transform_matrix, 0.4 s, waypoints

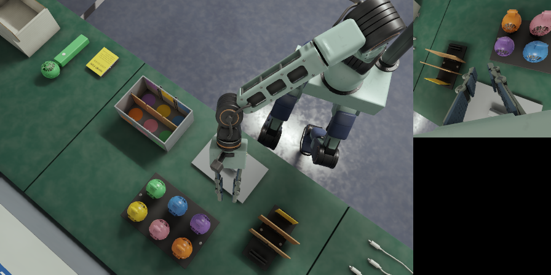R 570 -245 135, 56 22 -80, 23 -97 -11, 28. Base. Camera 724 -253 1083, -30 -11 -95, -34 94 0
matrix: 0.800 0.226 0.556 0.570 0.121 -0.968 0.219 -0.245 0.588 -0.108 -0.802 0.135; gripper: 0.028
base: 0.000 0.000 0.000

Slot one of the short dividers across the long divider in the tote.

matrix: 0.624 0.615 0.482 0.608 0.384 -0.778 0.496 -0.177 0.681 -0.124 -0.722 0.135
